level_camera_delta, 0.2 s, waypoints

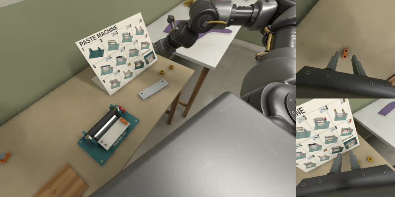R 54 394 598, -39 67 63, 85 0 52, 24. L -594 542 114, 0 98 17, 100 0 -4, 39. Base. Camera 1392, 0 81 58, 100 0 0

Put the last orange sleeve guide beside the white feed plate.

R500500500 L501524500500499500487 B500500500
